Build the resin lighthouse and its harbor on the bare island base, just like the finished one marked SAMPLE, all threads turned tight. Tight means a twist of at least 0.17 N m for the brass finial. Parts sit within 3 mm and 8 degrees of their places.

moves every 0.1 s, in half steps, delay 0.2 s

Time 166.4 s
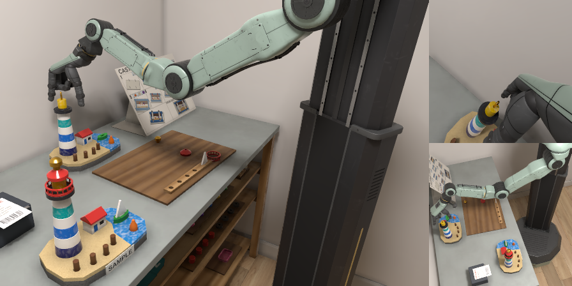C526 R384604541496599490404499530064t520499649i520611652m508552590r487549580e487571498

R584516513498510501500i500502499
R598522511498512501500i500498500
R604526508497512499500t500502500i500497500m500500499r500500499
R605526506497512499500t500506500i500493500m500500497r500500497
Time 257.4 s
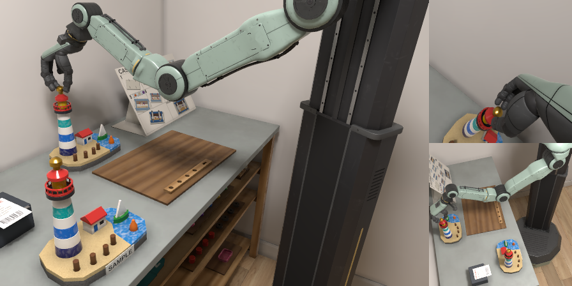C526 R381594534500600501405500533028t519533648i531579650m508579650r487548577e481570490

R501498502497430499500
R500498500497444499500
R500498500498458501500
R502500499498464501500
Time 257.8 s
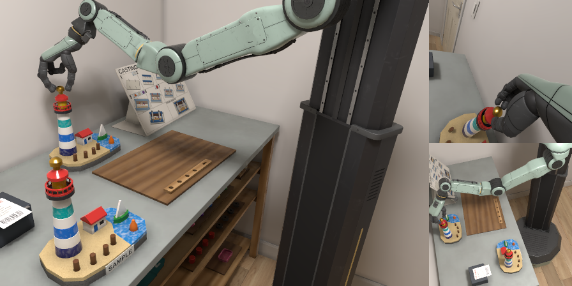C526 R381593534500600501402500479028t519533648i531579650m509580650r487548580e480561499

R500500500499466498500
R500500500499468498500
R500498500498478501500
hold
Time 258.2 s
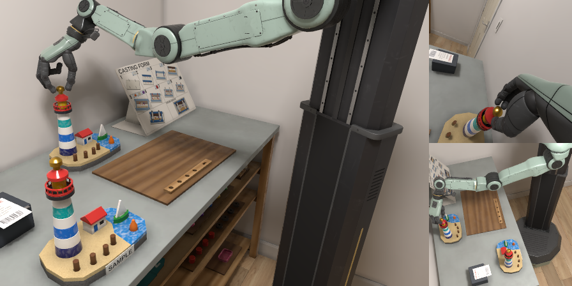C526 R381594534500600500412500453028t519533648i531579650m509580650r487548580e477549505

hold
R501498497500500500500
hold
R500500500t500501500i500497500m500497500
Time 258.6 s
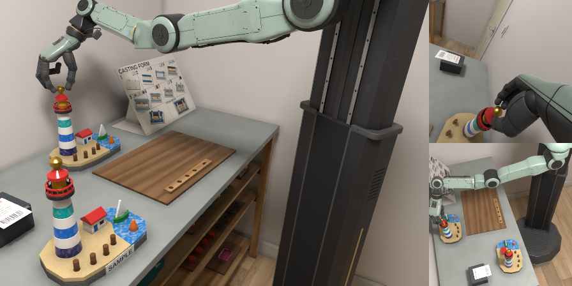C526 R381593534500600500415500447028t519533648i531579650m509580650r487548580e476542506

R500500500500502500500t500504500i500495500m500495500
R500500500500506500500i500495500m500495500
R502500499500508500500t500504500i500496500m500495500
R500500500500512500500t500499500i500499500m500499500
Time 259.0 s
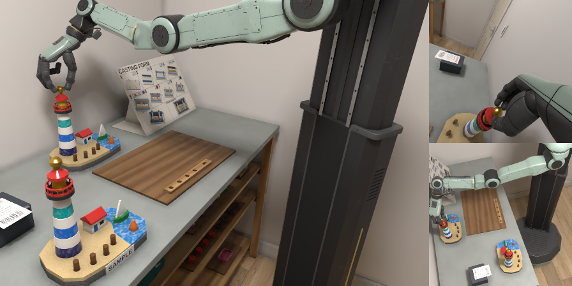C526 R381594534500600500415500448023t520535648i531576650m509577650r487548580e476543506

R500500500500526500500t501508498i499495498m499496498r500500498
R502500499500540500500t502516495i498491497m499493496r500500496
R502500499502550499500t503522493i498489496m499491496
R499500498502558499500t504522493i498488496m500491496r500500496
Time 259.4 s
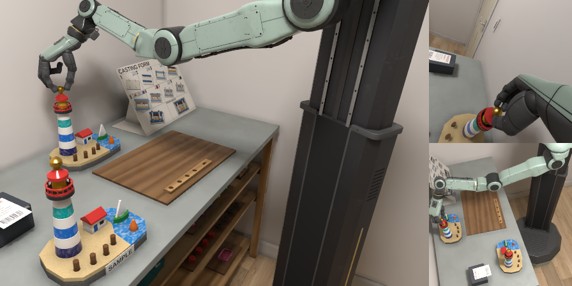C526 R381594534500600500407500462018t519537648i531574650m508573649r487548578e477550504

R499500498500562500500t504522493i498487496r500500497
R499498498500566500500r500500497
R499500498500570500500r500501497
R499500498502572499500r500501497
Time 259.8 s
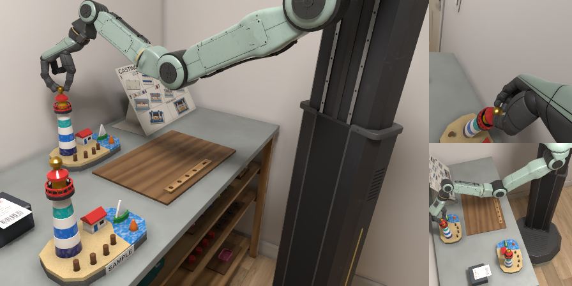C526 R382594534500600499401500513016t519538648i531573650m508572648r487548573e482567495

R499500498502574499500
R499500498502574499500m499492497r500501497
R499500498502574499500
R499500498501574497500
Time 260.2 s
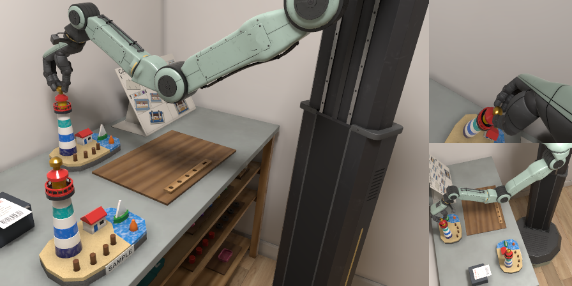C526 R382594534499600499419500559016t519538648i531573650m508572648r487549570e481571488

R499500498501574497500t504521493i498488496r500502499
R497500499501572497500
R500500500502558499500
R500500500502544499500
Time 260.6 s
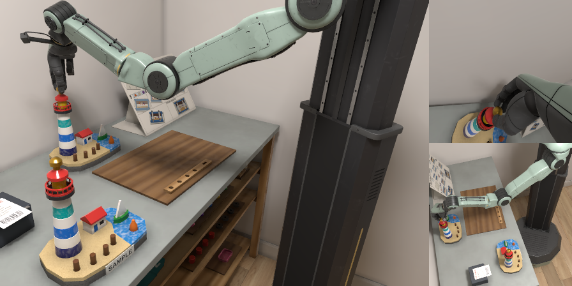C526 R382594534499600500464500593015t518538648i531573650m507571649r487551568e475567481

R498500501499540498500
R498500501499538498500t505520493i497489496m500493497
R498500501499536498500t505520494
R500500500499530498500
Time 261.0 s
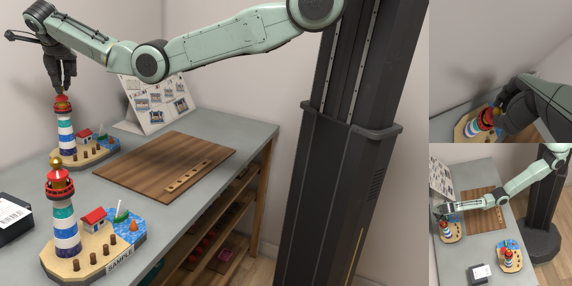C526 R382594533499600500499500600015t518538648i531573650m507571649r487552568e468556479

hold
hold
R500500500500500500500
hold
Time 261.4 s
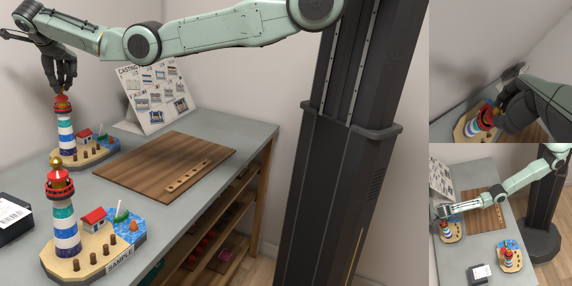C526 R382594533500600500516500599016t519538648i530573650m508571649r487552568e463545479

hold
R500500500500498500500t502511497i499494498m500497499
R500500500500492500500t500501500i500499500m500499500
R498500501500478500500t500499500i500501500m500501500
R498500501500466500500
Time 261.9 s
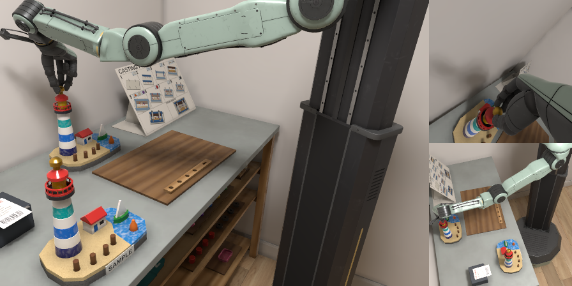C526 R382594533500600500514500599017t519537648i531574650m508572649r487552568e464547478

R500500500500456500500t500500499i500501500m500501500
R500500500500446500500t500499500i500501500m500501500
R500500500500442500500t500497500i500504500m500504500
R503500501500438500500t500497500i500503500
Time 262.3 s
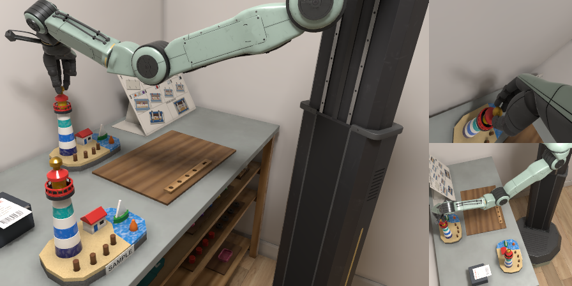C526 R381594533500600500486500599020t519535648i531575650m508573649r487552568e468557479

R503502501500432500500
R501502502500428500500i500501500m500502500r500498505
R501500502498426501500i500501500m500502501r500497508
R500500500498426501500i500501500r500497508
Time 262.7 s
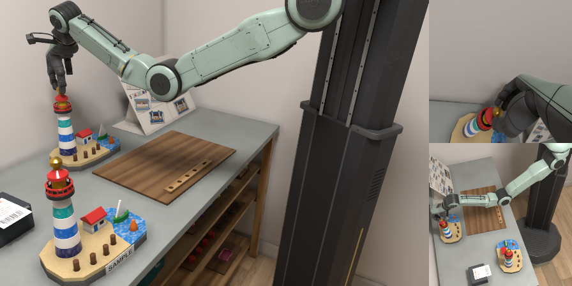C526 R382594533501600501440500580027t519532648i531578650m508577649r487552568e476568482

R500502500498426501500t501500501i500501500m501502501r500499506
R500500500498426501500r500500504
R501498502498426501500r500500503
R501500502497428499500
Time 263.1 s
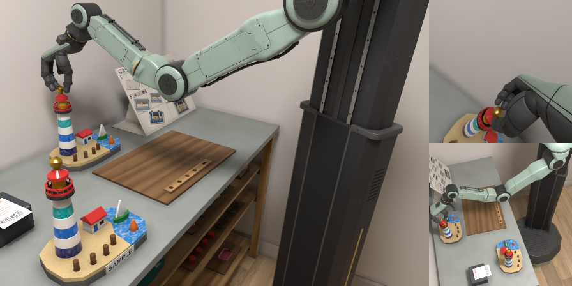C526 R381594534500600501404500527029t519532649i531580650m508580650r487549578e482569492

R499500503497430499500
R500500500498442501500
R502498499498458501500
R502500499497464499500
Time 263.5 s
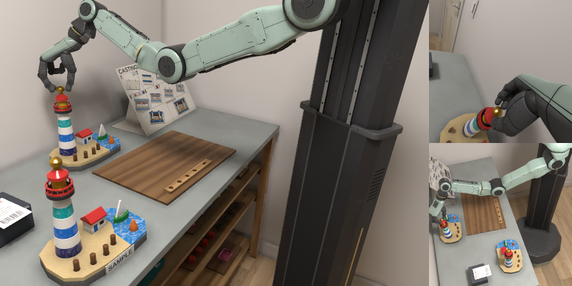C526 R381594534500600501402500480029t519532649i531580650m509580650r487549580e480561499

R500498500497466499500
R500500500500468500500
R500500500500476500500
hold
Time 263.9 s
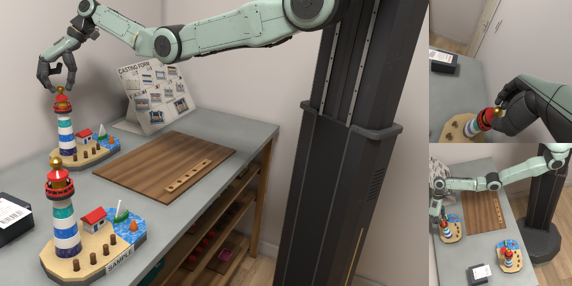C526 R381594534500600500413500451029t519532649i531580650m509580650r487549580e476546505

R502498499500498500500
hold
Rt500501500i500499500m500499500
R500500500500502500500t500505500i500496500m500495500
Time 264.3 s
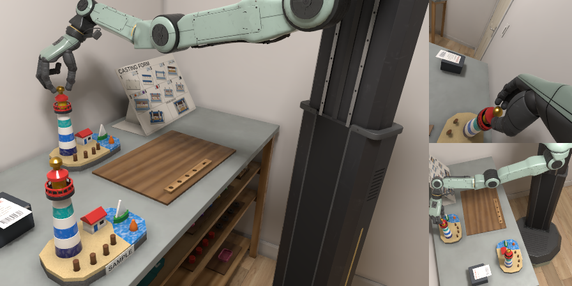C526 R382594534500600500416500446029t519532649i531580650m509580650r487549580e475542506

R500500500500504500500t500506500i500495500m500494500
R499500498500506500500t500506500i500494500m500494500
R499498498500508500500t500504499i500498499m500498499
R500500500500518500500t501513496i499495498m499495497r500500498
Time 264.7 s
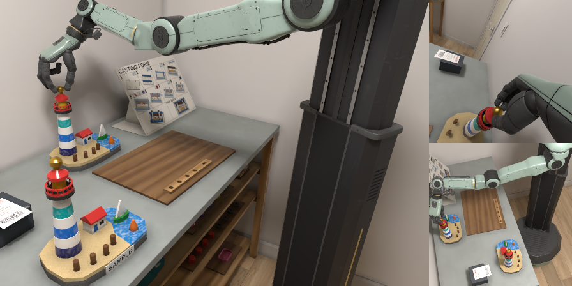C526 R381594534500600500414500448020t520536649i531576650m509575650r487549580e476543506

R500500500500532500500t502521493i498491497m499492496r500500496
R501498497500544500500
R499498498500554500500t503522492i498489496m500491496r500500496
R499498498500560500500r500500497
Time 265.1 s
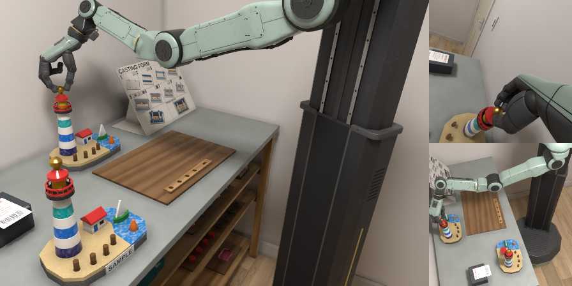C526 R382594534500600500405500470016t519539648i530575650m508573649r487549576e479556502

R499498498501564502500t503521493i499490497m500492497r500500497
R499498498503568501500r500501497
R499498498502572499500t504522493r500501497
R497498499500574500500
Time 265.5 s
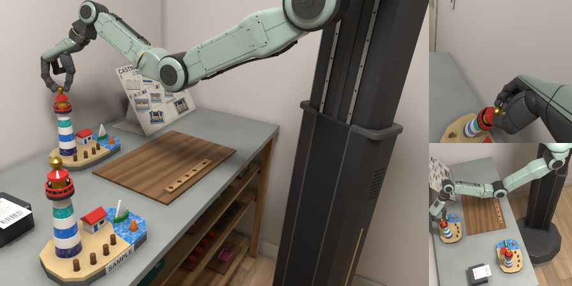C526 R382594534500600500401500512016t519539648i531574649m508573649r487549573e482566496

R497498499500576500500t504520493r500501497
R497498499502576499500
R497498499502576499500t503518494i498492497m499494497r500501498
R497498499502574499500r500501499
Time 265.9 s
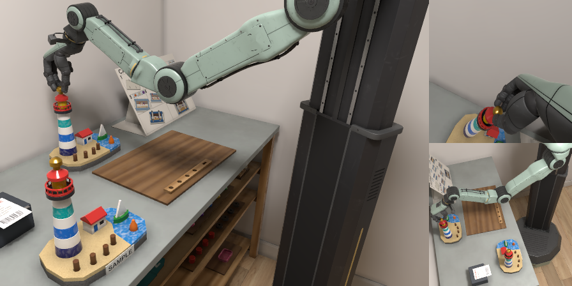C526 R382594534499600499423500563016t519539648i531574650m508573649r487550569e481571487

R497498499501574497500
R498498501501568497500t504520493i498491497
R498498501502552499500t504522493i498490497m500492497
R500496500502542499500t504523492i498489497
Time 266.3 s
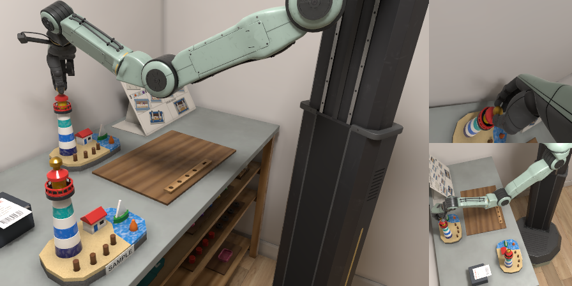C526 R382594533500600499469501595016t519539648i531574649m508573649r487551568e474565480

R498498501502540499500
R499498503500538500500t504522492
R499498503500536500500t505521493
R499498503499524498500i499490497
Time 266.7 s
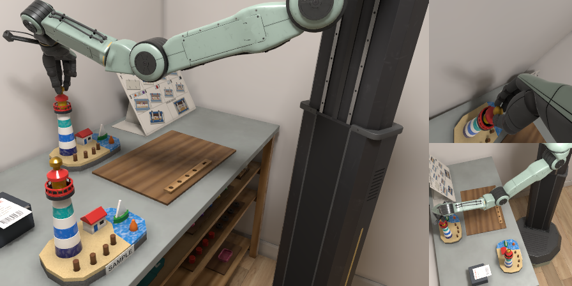C526 R381594533500600500502500600016t518539648i530574650m508573649r487551568e467555478

R501498502499510498500t505520493m500493497
hold
Rt504519494i498491497
Rt503516495i498492497m500495498
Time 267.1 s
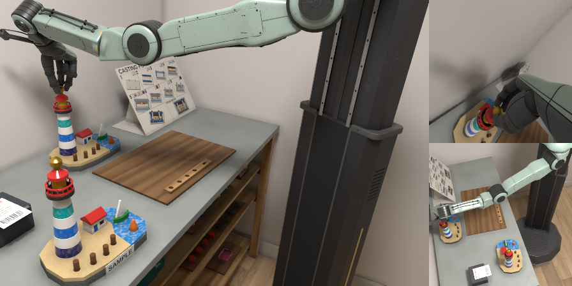C526 R382594533500600500517500599016t519539648i531574650m508573649r487551568e463544478

R499498503500498500500t501507498i499497499m500498499
R499498503500494500500t500499500i501500500m500501500
R500498500500480500500i500501500
R500498500500466500500i500501500m500501500
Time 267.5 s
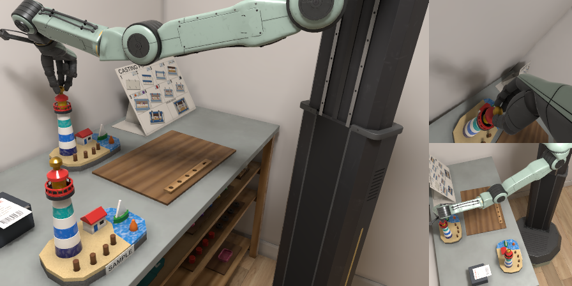C526 R381594533500600500516500599017t519538648i530574650m508573649r487551568e463544478

R501500502500458500500t500500499i500501500m500501500
R501500502500450500500t500499500i500502500m500502500
R503500501500442500500t500497500i500503500m500504500
R503500501500438500500t500497500m500503500
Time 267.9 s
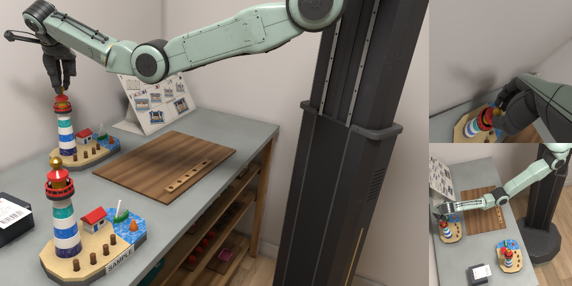C526 R381594533500600500488500599021t519536648i531576650m508575649r487551568e468556479

R500502500498432501500t500498500
R500502500498428501500i500501500m500501500r500498505
R501500502498426501500i500501500r500497508
R500500500498426501500m500501500r500497508
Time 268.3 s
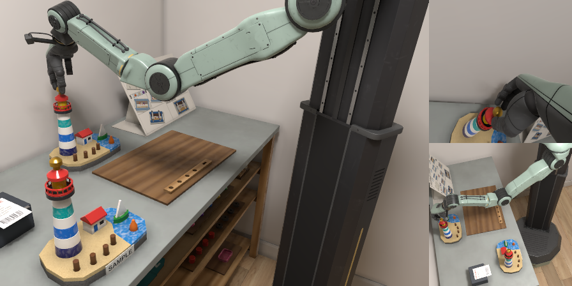C526 R381594533501600500442500581027t519533648i531578650m508578649r487551568e476568482

R500500500498426501500r500499506
R501500502498426501500r500500504
R501500502498426501500
R500502500498428501500
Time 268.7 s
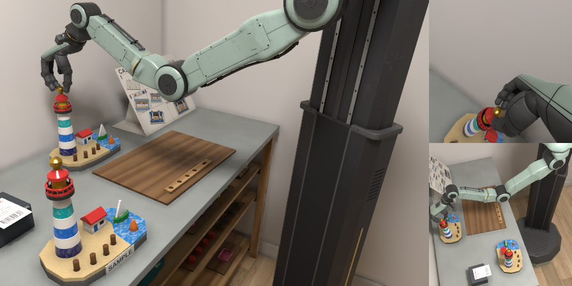C526 R382594534501600501407500537028t519533648i531579650m508579649r487548577e481571489

R500500500498430501500r500500501
R500500500498438501500
R500498500497454499500
R500498500497464499500
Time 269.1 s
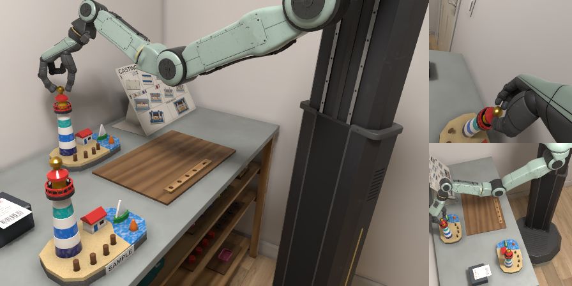C526 R381594534500600501401500483028t519533648i531579650m508579649r487548579e481563498

R500498500498466501500
R500500500498466501500
R500500500500474500500
R502498499500488500500
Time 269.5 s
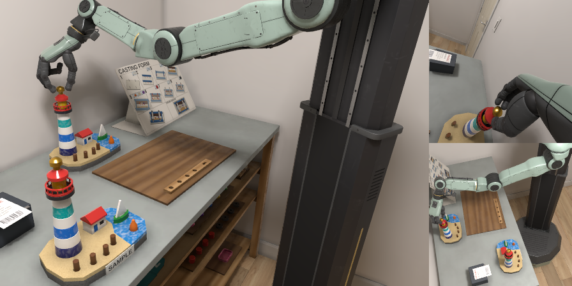C526 R381594534500600500411500455028t519533648i531579650m508579649r487548580e477551504

hold
hold
hold
R500500500500502500500t500503500i500498500m500498500
R500500500500504500500t500504500i500496500m500496500
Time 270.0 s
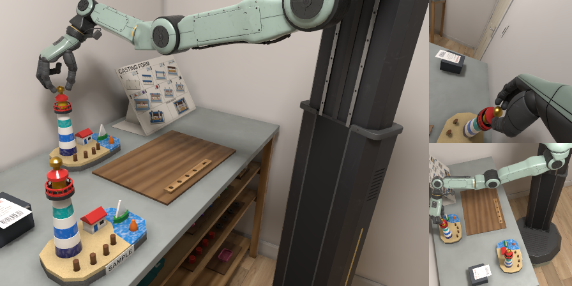C526 R382594534500600500415500447028t519533648i531579650m508579649r487548580e476543506

R500500500500506500500t500504500i500496500
R499500498500512500500t500504500i500496500m500496500
R499500498500524500500t500504500i500496500m500497500
R502500499500536500500t501504499i499499500m500499500
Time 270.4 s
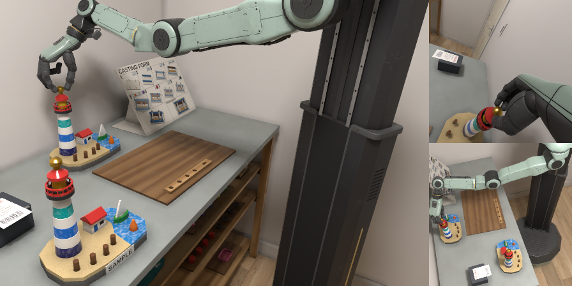C526 R381594534500600500412500452020t519536649i531576650m508575649r487548580e477547505

R502500499500548500500t502512496i499495498m500497498r500501497
R499502498500558500500t503520493i498491496m499492496r500500496
R499500498500562500500t504523492i498489496m499491496
R499500498500564500500t504523492i498489496m499491496r500500497
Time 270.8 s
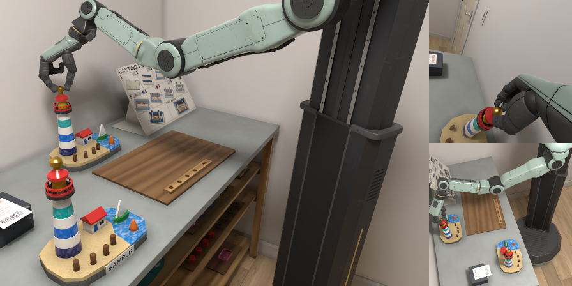C526 R382594534500600500402500480017t519538648i531575650m508574649r487549578e480558501

R499500498500568500500r500500497
R499498498502572499500i498488497m500491497r500500497
R497498499502574499500r500501497
R497500499502574499500r500501497
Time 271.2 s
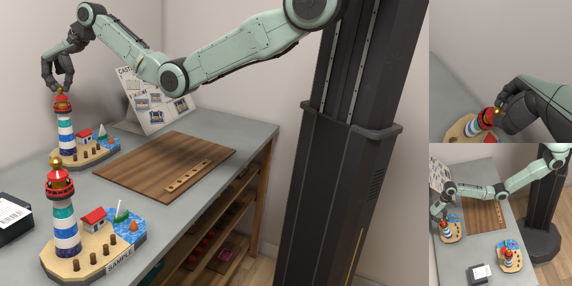C526 R382594534500600499405500531015t518539648i531574649m507573648r487548574e482569493

R497500499502576499500
R497500499501576497500r500501497
R497500499501574497500
R498500501502572499500t504521493i498489496m500493497r500501498
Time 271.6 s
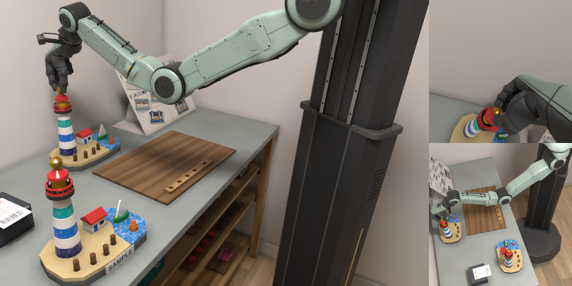C526 R382594533499600500437500578015t518539648i530574650m508572649r487549570e479571484

R498500501502560499500
R498500501501546497500i499490496r500501499
R498500501499540498500
R498500501499538498500
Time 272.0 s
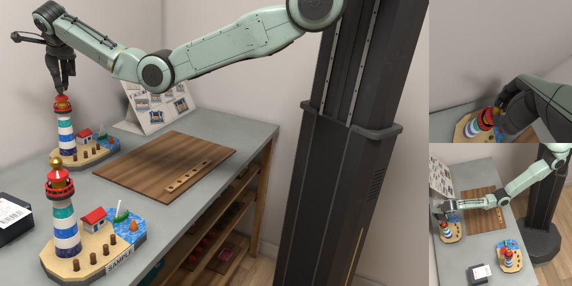C526 R382594533499600500482500598016t518539648i530574650m508572649r487551568e471562479

R498500501499536498500t505522493i498489497m500492497
R498500501499534498500
R498500501500520500500
hold
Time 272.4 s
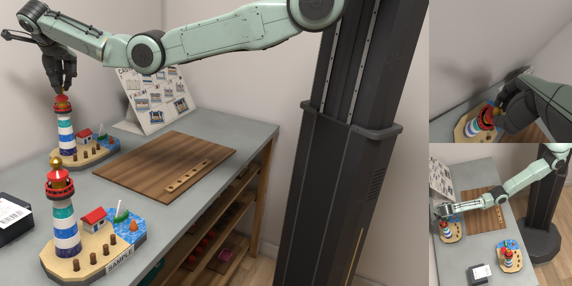C526 R382594533500600500511500599015t518539648i531573649m508572649r487551568e465550478

hold
R498500501499496498500t504515496i498493498m500495498
R498500501499492498500t501504499i499498499m500498499
R499500503499478498500t500499500i500501500m500501500
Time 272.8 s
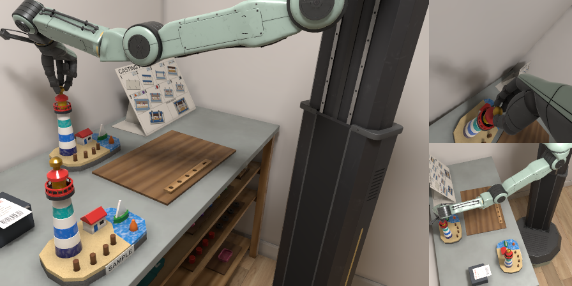C526 R382594533499600500516500599015t518539648i531573650m508573649r487551568e463545478

R500500500500464500500
R500500500500454500500m500501500
R501500502500446500500t500500499i500501500m500501500
R501500502500442500500t500497500i500503500m500503500
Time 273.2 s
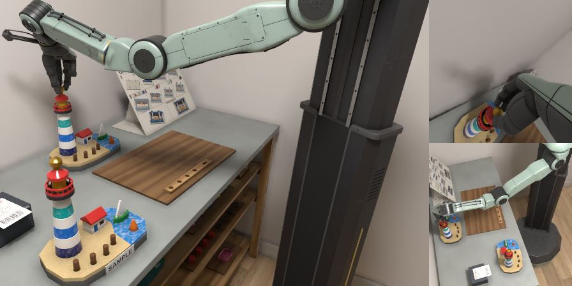C526 R381594533500600500496500600019t518536648i531575650m508574649r487551567e467553478

R503502501500436500500t500497500i500504500m500504500
R503502501500430500500m500503500
R501500502500426500500i500502500m500502500r500498504
R501500502500430500500t501499500r500497507
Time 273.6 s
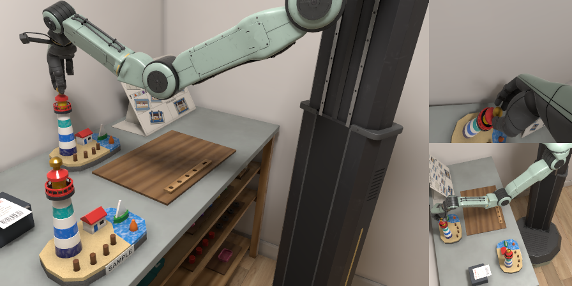C526 R382594534500600500451500587025t518534648i531578650m508577649r487551568e474566481

R500500500498458501500m500501500r500497508
R500500500498486501500r500499507
Rr500500505
Rm500501501
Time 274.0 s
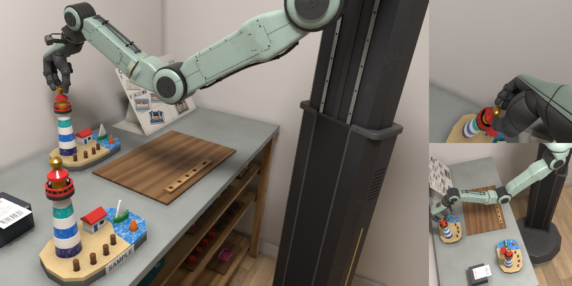C526 R382594534500600501421499561028t519533648i531579650m508579649r487548575e480571486

Rt500500501i500498500m500500501r500500502
Rt500504500i500495500m500496500
Rm500495500
Rt500505500i499495500m500495500
